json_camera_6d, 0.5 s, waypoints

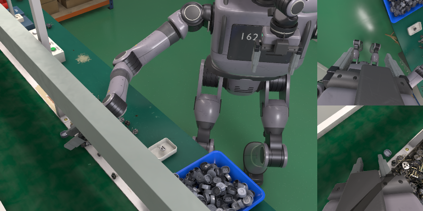R -286 109 1241, -73 52 44, -7 -71 70, 46. L 327 -108 1100, 0 73 68, -99 -8 8, 94. Camera 979, 0 -73 -68
{"right": {"position": [-0.286, 0.109, 1.241], "rotation": [-0.676, -0.483, -0.557, -0.074, -0.708, 0.703], "gripper": 0.046}, "left": {"position": [0.327, -0.108, 1.100], "rotation": [-0.113, 0.679, -0.726, -0.994, -0.080, 0.079], "gripper": 0.094}}

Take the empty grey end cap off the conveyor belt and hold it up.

{"right": {"position": [-0.298, 0.094, 1.260], "rotation": [-0.677, -0.255, -0.691, -0.392, -0.669, 0.631], "gripper": 0.046}, "left": {"position": [0.327, -0.108, 1.100], "rotation": [-0.113, 0.678, -0.726, -0.994, -0.080, 0.079], "gripper": 0.094}}
